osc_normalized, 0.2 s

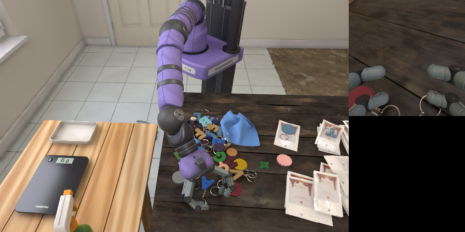R 587 644 766, 6 77 -64, 96 -22 -17, 48, tips 18 -32 131, 18 32 130, -18 32 131, -18 -32 130. Camera 869 831 1379, -47 -57 -67, -76 65 -3

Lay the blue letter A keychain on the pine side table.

[-0.015, -0.033, 0.094, -0.011, -0.017, 0.066, 0.23, 0.000, 0.000, 0.000, 0.000, 0.000, 0.000, 0.000, 0.000, 0.000, 0.000, 0.000, 0.000]
